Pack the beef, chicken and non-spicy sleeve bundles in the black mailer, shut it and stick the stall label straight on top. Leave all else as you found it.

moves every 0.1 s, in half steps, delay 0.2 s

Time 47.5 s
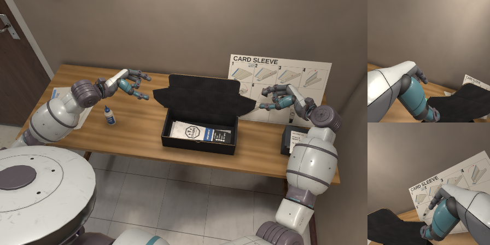C553 R574714437416547527530500595035t521520653i521596654m508554593e565732302 L454714456588547496496500400057t522495654i521390655m509446592e315743384

R466520505t500504500i500496500 L534518499500498500500t500497500i500505500
R466518507t500504500i500496500 L534516497t500497500i500505500
R470514509 L530516497t500497500i500505500
R472514509t500504500i501496500 L526514497t500497500i500505500
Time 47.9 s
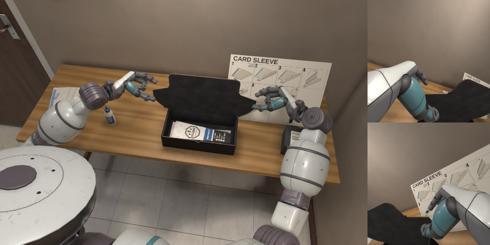C553 R567718438416547527530500595027t521526653i522591654m508554593e563735301 L461717456588547497496500400051t521492654i521396655m509446592e321747384

R478514507t500504500i501496500 L522514499t500497500i500505500
R488508504t500504500 L514508500t500497500i500505500
R496502502t500504500i500497500 L506502500t500496500i500505500
Rt500504500i500497500 Lt500496500i500505500
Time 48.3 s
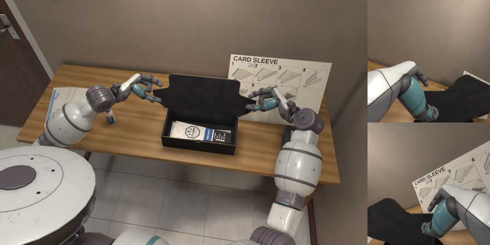C553 R562721440416547527530500595021t522530653i523587654m508554593e561738300 L467720456588547497496500400044t521488654i521402655m509446592e327750384

Rt500504500i500497500 Lt500496500i500505500
Rt500504500i500497500 Lt500496500i500505500
Rt500504500i500497500 Lt500496500i500505500
Rt500504500i500497500 Lt500495500i500505500
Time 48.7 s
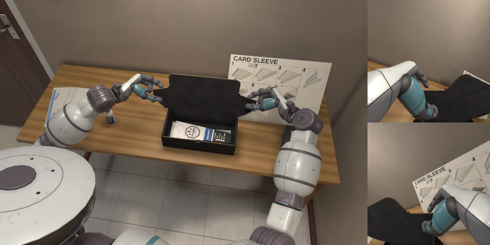C553 R561721440416547527530500595015t522534653i523584654m508554593e560739300 L467720456588547497496500400037t521484654i522408655m509446592e327750385

Rt499504500i500496500 Lt501495500i501505500
Rt499504500 Lt501495500i501505500
Rt499504500i500496500 Lt500495500i500505500
Rt500505500i500496500 Lt500495500i501505500
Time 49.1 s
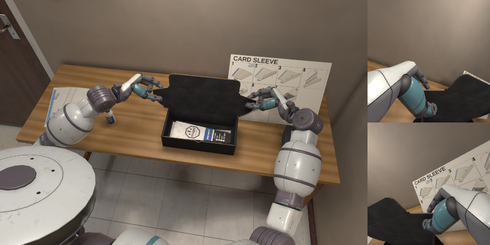C553 R561721440416547527530500595008t522539653i523580655m508554593e560739301 L467720456588547497496500400028t521479654i522414655m509446592e327750385

Rt500505500i500496500 Lt500494500i501505500
Rt500505500i500496500 Lt500494500i501505500
R500500500500502500500t500499500i500496501 Lt500494500i500505500
R500500498500508500500i500496500 L500502498500492500500t500494500i500505500e506506496
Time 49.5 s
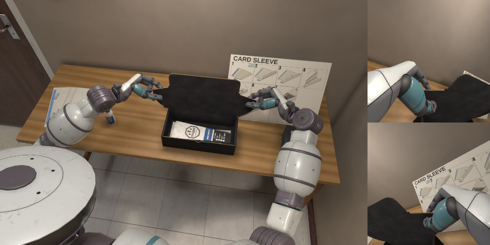C553 R561721440416547527530500595001t521544654i524576655m508554593e560739301 L467720456588547497496500400019t522472654i524420655m509446592e327750385

R498500494500516500500i501495500 L500502494500484500500t499494500i500505500
R496500490500526500500t500499500i501493500 L500500488500474500500t500494500i501505500
R496500486500532500500 L500498486500468500500t500494500i501505500
R494498486502536500500t500503499i500497499 L500500486500462500500t500494500i501505500
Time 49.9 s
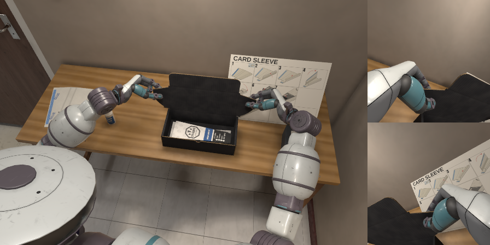C553 R561721440418547533538501593000t521543654i524571655m508554593e560740298 L467720456588547503504500400009t521465654i524426655m509446592e329752384

R492498486502538500500t501510498i501492497m500500498 L502500486500460500500t500494500i501505500
R491500484500538500500t502517495i503486494m500499496 L503502482500460500500t499494500i500505500
R489500482500538500500t503524492i504479491e490520454 L505500478500460500500t500494500i499500500e577538477
R485498481500536500500t503523491i504478490m500500496 L507500476500460500500t500494499
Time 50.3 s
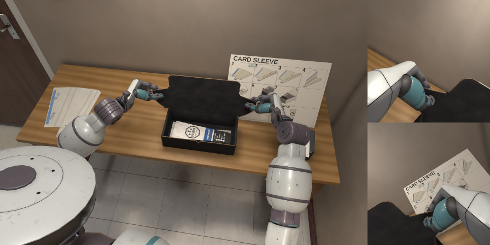C553 R561721438430547554561501579000t521546653i525566655m508555592e560745286 L467720454584547526529500404000t522458654i525431655m509446592e341762378

R483498483502536500500m501500496 L509498476500460500500t500498499i500502499
R481500483500538500500m501500496 L511500474500460502500t501492497i502514496m500500499
R477502483500540500500m500500496 L513500472500460502500t502485495i504523492m500500496e591520483
R473500483500538498500t504521492m500500496 L519502471500460500500t503478492i505527489e592514487
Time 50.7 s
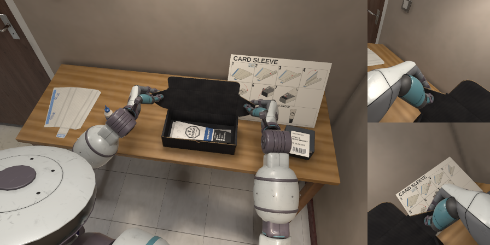C553 R559721434446547570580501560000t521548652i525565654m509554587e556750278 L467720450574547548554500416000t521453653i524430656m509446592e356769373

R465502483500538498500e435554520 L525500469500460500500i504523490m500500496e598508487
R457502485500538500500m500500496e429552530 L535500467500460502500m500500496e605504486
R450502488500538500500e423550539 L543502467500462502500i504524490m500500496e607496486
R450504494498534500500 L545502472500466500500m500500496e598492489
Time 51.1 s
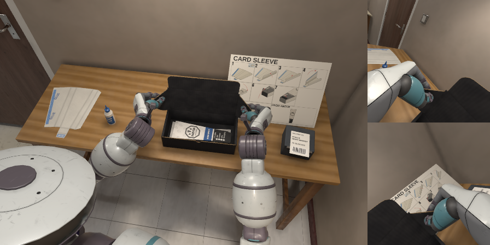C553 R556721431469547583593500536000t521549652i525565654m509554582e545761279 L469720446558547567575499434000t521451652i526434655m509446588e374772370

R452506496500528500500t502521492i504479491m500502498 L541504473502470500500
R463514483504516500500 L527512467506482498500i504523490m500500496
R473524467510506500500 L511522458510492496500
R479530459512500502500e466528437 L502532452512498494500e473524467
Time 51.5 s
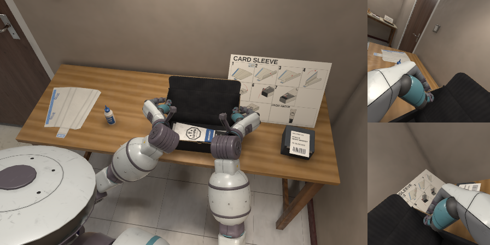C553 R548721428489546588599500512000t523547653i525566655m509555579e530770286 L476721441541546579589500454000t523452653i525433655m509446583e393771367

R481536461512498502500e466524431 L499538456512502494500m500499498e463524469
R485542465512496502500e466522427 L499544460510504494500e457524467
R487548470512496502500e462520427 L497548464510504494500e455522464
R489552472512496502500e460518431 L499552468510502494500e455520466
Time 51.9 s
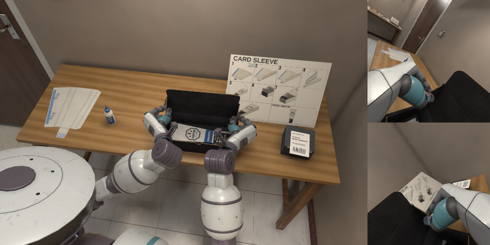C553 R546726420492537593600500509000t522547653i525567655m509556578e521776275 L475725432540536584590500457000t523452653i526434655m509445580e390775361

R491554476512496502500e458516435 L499556474510502494500e455518468
R493556480512496502500e458514441 L499560480510504494500e455516470
R495558484512496502500e458512449 L499560484510502496500e455514474
R494556490510496502500e459510459 L498558490508502496500e463510479
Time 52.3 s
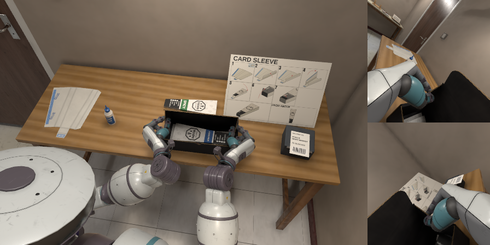C553 R545734413491527596600500509000t522547653i525566655m509556578e513780261 L473734425542526587590500457000t523453653i526434655m509445579e382779354

R496546494508498502500e463508471 L500548494506502496500e469506483
R496530500 L502532498
R498514502500498500500 L504518500500502500500
R498508504
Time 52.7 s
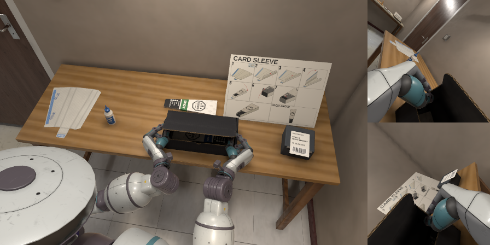C553 R545743410490519598600500510000t521547653i525566655m509556578e504783252 L472742423543518589590500457000t522453653i526435655m509445579e374781350

hold
hold
Lt498502499i500501499m499502503
Lt498508500i498495501m499500506
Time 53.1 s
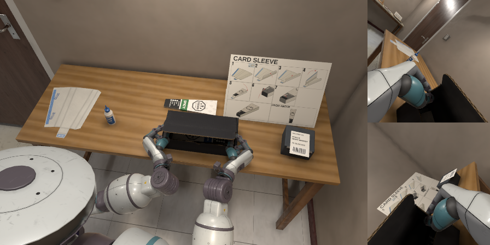C553 R545744410490518598600500510000t521547653i525566655m509556578e502783251 L472743423543518589590500457000t522453653i526435655m509445579e373782349

Lt499506499m500500506
Lt501508499i499494501m500500506
Lt498511500i499494501m499499506
Lt497514500i499494500m499499506
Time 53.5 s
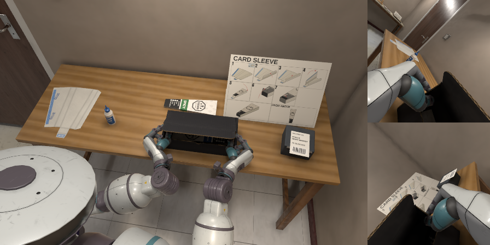C553 R545744410490518598600500510000t521547653i525566655m509556578e502783251 L473744423543519588590500456001t521459653i524429656m508445585e373782349

Lt496511500i499494500m499499507
Li499494500m500498507
Lt499502500i499494500m500498507
Li500494500m500498507
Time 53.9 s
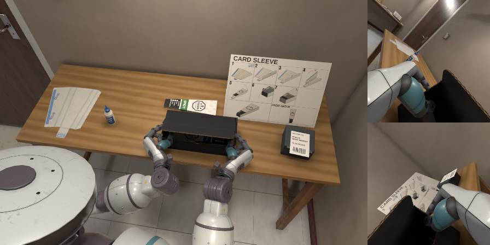C553 R545744410490518598599500510000t521547653i525565655m509556578e502783251 L473744423543519588590500456019t519473652i523422656m507445593e373782349

Li500494500m500497507
Lm500497507
Rt502517494i503484493 L500500502m500497507
R500504502t501506498i501494498 L498498500m499496507
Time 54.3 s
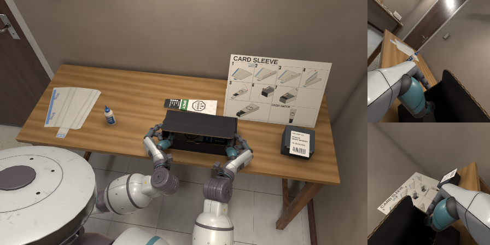C553 R545744410490518598599500510000t521547653i525565655m509556578e502783251 L473744423543519588590500456025t518474652i523415656m507442601e373782349

R502502500t500499500i499500500 L494494496i501499499m499496507
R502500500i499501500 L487492480i503497499m500496507
L481488461500500502500i504495499m500495507
Rt500500499i500501500 L486482449500504506500t499500500i504496499m500495506e488504488
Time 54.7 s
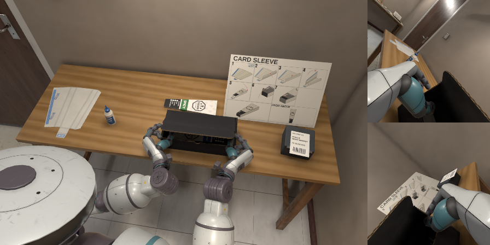C553 R545744410490519598599500510000t521545653i525566655m509556578e503783251 L472743422543519588590500456028t518474652i525414656m507437610e373782349

R500500496t500498500i500503500 L498472448502508510500i503499499m500494506e496500500
R501498480t500493500i499509500m500499504 L524458451501514520500m500494506e514496514
R505494462t500490500i498514499m500499507 L550444456501520530500i501500500m500494506e533490529
R511490456498494500500t500489500i498514500m500499510 L565430462503528536500m500493506e546482546
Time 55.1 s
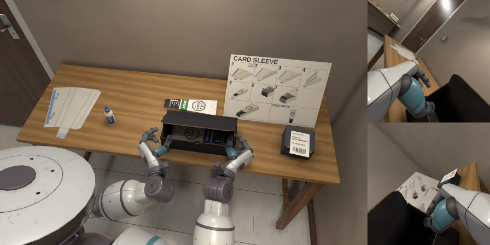C553 R545743410489519598599500511000t521544653i525569655m509556578e504783251 L470739412546521586588505452033t517474652i529410655m507431618e371783347

R515486464496488502500t500489500i498512500m500500506 L573424466505532540500m500493506e550476554
R518490487490478504500t500489500i498510500m500501504e595454459 L579422475507534540500m500493505e554470562
R524492507486468504500t500489500i498510500m500500503e613442478 L581422483509536540500m500492505e554462568
R527496519482458501500t500488500i499511500m500500503e641422483 L580424489509538540500m500492505e552458574
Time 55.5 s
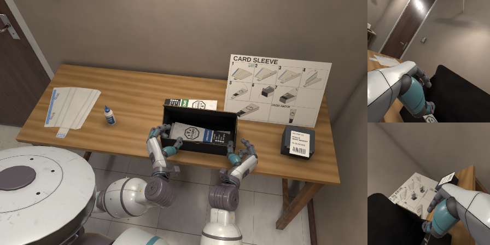C553 R547741402484521596599501516019t521531653i523585655m509555588e511779241 L484724403554533577572528437037t517474652i530410655m507422626e379779355

R527498523480452501500t500488500i499511500e659398485 L580426495511540538500m500492505e547450576
R529498523480450499500t501488500i500511500m500500502e654386497 L580430501511540536500m500491504e543444578
R531498525480450499500t500493500m500499502e634388513 L576432507511540534500m500491504e539440577
R531496531478452495500t500497500e625384532 L574436513511540532500m500491504e533436577
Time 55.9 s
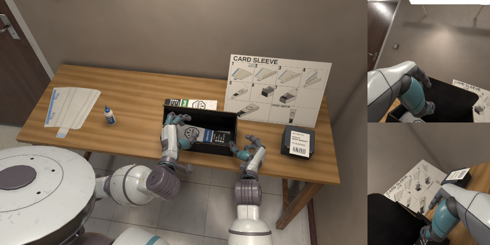C553 R551741405456532584589506544040t521516653i521598655m509555591e537764238 L502710401561545565543550424042t517474652i530410655m507413633e391771370

R535494537478452493500e604400556 L573440519511540530500m500490503e527432575
R541492543478452489500e561448590 L571448522509536526500m500490503e522434569
R542488551478450487500e522498629 L565460524509532522500m500490502e514440559
R536484559478448485500e499518660 L555476522507528516500m500490502e506452546
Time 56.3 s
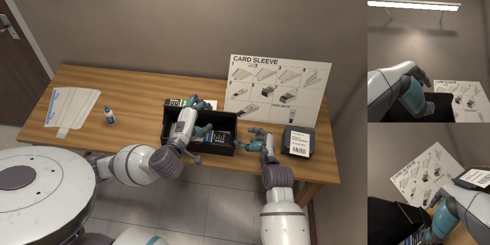C553 R556741411433545559569512571047t521511653i522604655m509554593e561742245 L517697403565556552508562422048t517474652i530410655m507401637e399757385

R530480563481448483500e490510678 L543490521504520510500m500492502e499468532
R522480565483450481500e490488678 L529498519502514506500m500494502
R512482564485450479500e503456660 L516500511m500496502
R504484560487450476500e511432640 Lm500497502
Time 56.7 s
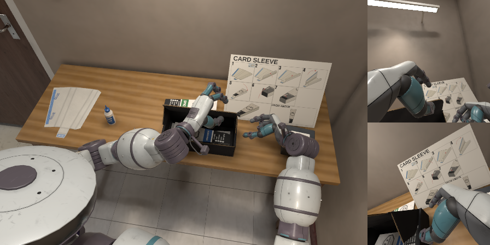C553 R562738421422558524540516590047t521512653i522604655m509554593e563744275 L528693407565562544488565425054t517474652i530410655m507389640e402747395

R494488552491448474500 Lm500497502
R482494545493448474500 Lm499497502
R471506537495452476500e499438584 Lm499497502
R463514527499458478500e496454562 Lm500497502
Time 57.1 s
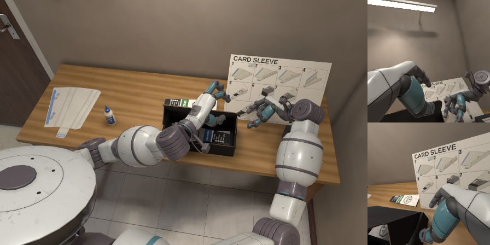C553 R562736431430571491507519598047t521512653i522604655m509554593e563732306 L529693407566562543486566426056t517474652i530410655m507385643e402746396

R459520515501464482500 Lm500497502
R456524505502470486500 Lm500497502
R462526497502480490500 Lm500497502
R470524495500490494500 Lm500496502
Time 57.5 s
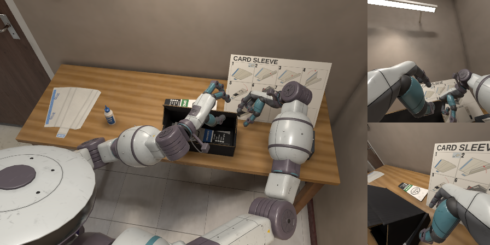C553 R555739435446580472481521596047t521512653i522604655m509554593e561723320 L529693407566562543486566426058t517474652i530410655m506380645e401746396

R484514495500496496500 Lm500496502
L500500500m500496501
Lm500496501
Lm500496501
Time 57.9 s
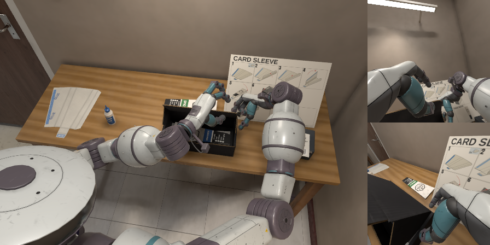C553 R550743434452582469475521594047t521512653i522604655m509554593e560725321 L529693407566562542486566426061t517474652i530410655m506375648e401746396

R496502500 L500504500m500496502
R486510500 L504520500504500500500m500496501
R476518499 L508534500508498498500m500495501
R480522497500498500500 L512538504m500495501
R490522498 L516532509m500495501
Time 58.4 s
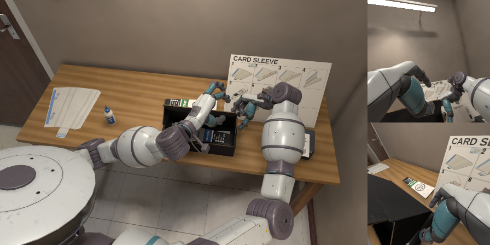C553 R549744434452582469475521594047t521512653i522604655m509554593e560725320 L529695407566561543486566426064t517474652i530410655m506370650e400746396

R498522496 L518530513502500500500m500495501e496506498
R498528496 L518528513m500495501e496504500
L518526515m500495501e498504500
L516520513m500495500
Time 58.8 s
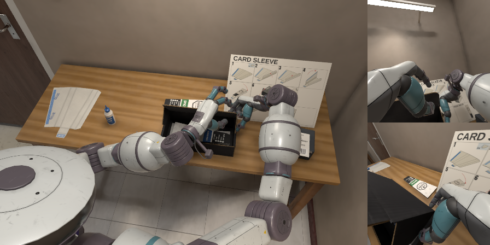C553 R547746434453582468474522594048t523511653i522604655m509554593e559727320 L532702409566560546488569428067t517474652i530410655m506363651e399749393

R498516498t496505500 L510512508m500495500
Rt495506501 Lm500494500
Rt495507501 Lm500495500
Rt494508501 Lm500496500
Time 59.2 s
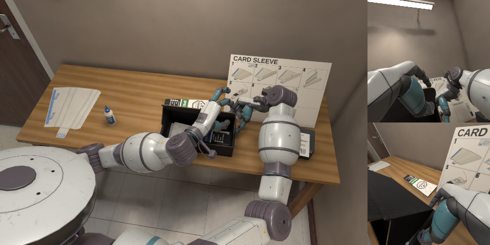C553 R547748433453582467474523594051t525508653i522604655m509554593e559727320 L535706411566560546487569429070t517474652i530410655m506356652e399750393

Rt494508500
Rt494509500
Rt493509500 L502502504
Rt493510499
Rt493510499 L502502504
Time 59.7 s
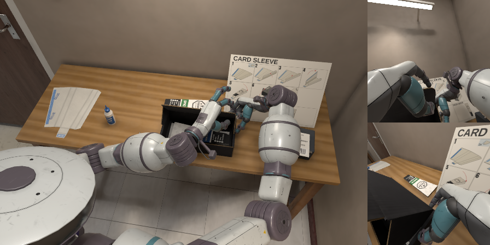C553 R547747433453582467474523594050t523509654i522604655m509554593e559727320 L535706411566559546487569429074t517474652i530410655m506350651e399750393

Rt500503500 L502502502
Rt503498500
Rt504496500 Lt499504500i500502500
Rt504496500 Lt502486500i501507501
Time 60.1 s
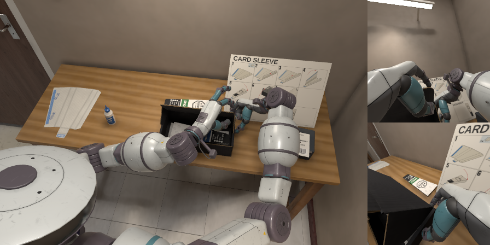C553 R546750433453582468474522594042t517517653i522604655m509554593e558729319 L535706412566560546487569428074t517474652i530410655m506350651e399750393

Rt504496500 Lt502480499i501515497
Lt503480498i501515496
Rt503497501 Lt503480497i500515496
Lt504480496i499514495
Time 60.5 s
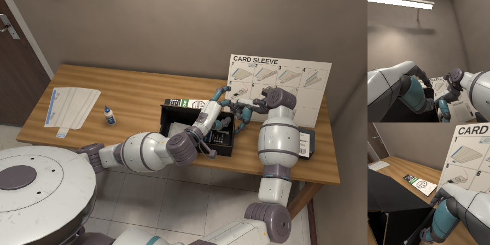C553 R546750433453582468474521594046t521513653i522604655m509554593e558729319 L535706412566560546487569429055t518460652i531421654m506350651e399750393

Li499513495
Lt505478492i499514493
Rt501500500 Lt506477492
hold
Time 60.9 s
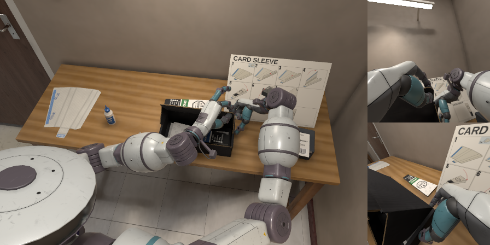C553 R546750433453582469474521594048t522510654i522604655m509554593e558729319 L535706411566560546488569428038t521448651i530429651m506350651e399750393

Rt501501499 Lt507478491
Lt507478491
Lt507479492
Rt501502500
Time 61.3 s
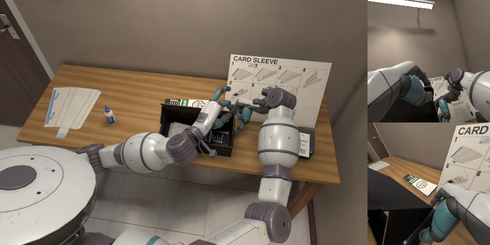C553 R546750433453582468474521594048t522510653i522604655m509554593e558729319 L535706412566560546488569428036t521445651i530426652m506350651e399750393

hold
R498496500
R498488500
R498480500
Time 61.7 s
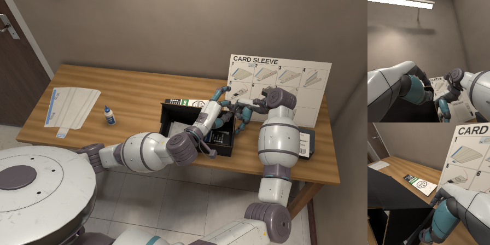C553 R546750433453582468474521594048t521511653i522604655m509554593e558729319 L535706412566560546488569428036t522444652i530425652m506350651e399750393

R494482500500502500500
R488490500
R488500500t502502501
R490504502500502500500
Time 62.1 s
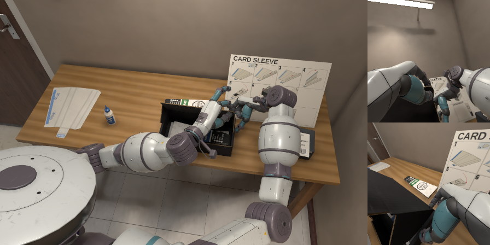C553 R546746433452582469474521594047t521511653i522604655m509554593e559728319 L535706412566560546488569428035t522443652i530425652m506350651e399750393

R492508502
R494514500
R496520498t502503500
R496524498
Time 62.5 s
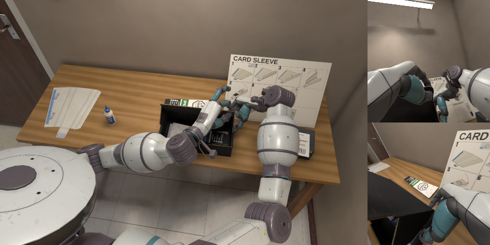C553 R544746434452582469475521594048t521510653i522604655m509554593e559729319 L535706411566560546488569428036t522443652i530425652m506350651e399750393

Rt500504500
Rt499505500
R494520498
Rt498506500
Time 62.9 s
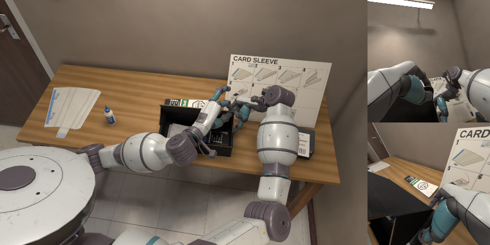C553 R544747434453582467474523594049t523509653i522604655m509554593e558728320 L535706411566560546488569428036t522443652i530425652m506350651e399750393

hold
Rt497507500 L502500498508500498500
Rt497508500 L500502496518498497500
L500506492528498495500
Rt496509500 L500508490534498495500e476504501
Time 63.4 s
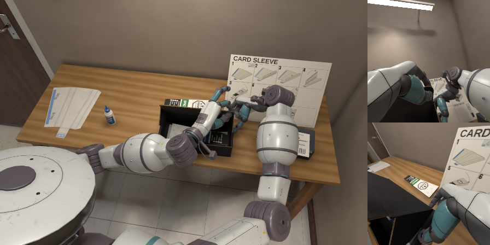C553 R544747434453582467474523594050t523509653i522604655m509554593e558728320 L535706411566558548489571430036t522444652i530425652m506350651e398751393

L500510486538500493500e470502505
L500512488540500493500e468502505
Rt495510500 L500514488540502493500e470506503
L500514490540502493500e472502505
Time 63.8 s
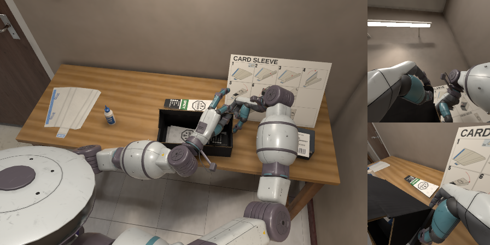C553 R544747434452582467475523594049t524510653i522604655m509554593e558728320 L534707410567542561493586449036t522444652i530424652m506350652e394752393

L500514490540502493500e474498507
L502514490542502493500e478494509
Rt495510500 L502516490542502493500e480492511
L502516492540502493500t501499498e484490513
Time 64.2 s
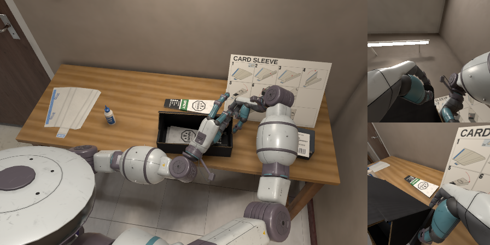C553 R544747433452582467475523594049t524510653i522604655m509554593e558728320 L534710408568522570496596474037t523444652i530422653m506350652e389753393

Rt494511500 L502520492540502493500t499504499e488488514
L502526490536502493500t498508500e490488514
L502532494530502495500t498501499e494490512
L502532500520502497500t498489496
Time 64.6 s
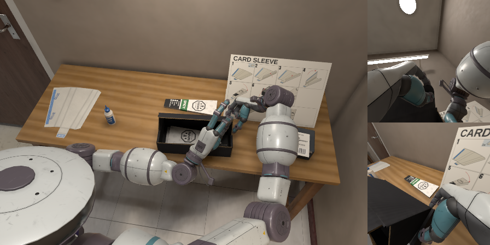C553 R544747433452582467475523594048t524511653i522604655m509554593e558728320 L534712406568499573500600501042t525450652i530425652m506350652e386752395

L504534504508502500500t499486495
R500520502 L504538506498502502500
L506540510492500504500
L506540514486498504500
